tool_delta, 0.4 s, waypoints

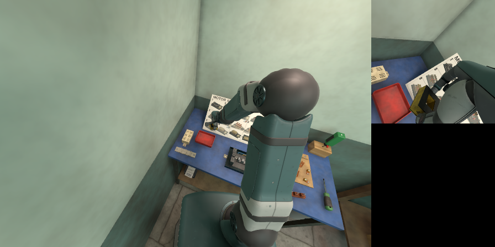R 173 668 526, 3 100 0, -3 0 100, 26, tips 15 18 124, 15 74 125, 7 45 63. Base. Camera 956, 0 78 63, 100 0 0

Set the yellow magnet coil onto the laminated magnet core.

R385456601492496526485t501516497i502484497m500500500 B500500500
